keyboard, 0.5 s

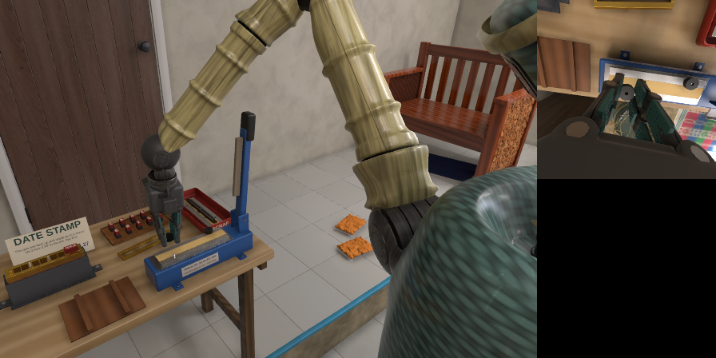R -254 561 776, -5 100 3, 87 3 49, 20. Base. Camera 695, 0 46 89, 100 0 0

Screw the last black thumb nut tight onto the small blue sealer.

> d10 f26 s13 k1 q16 l3 x8
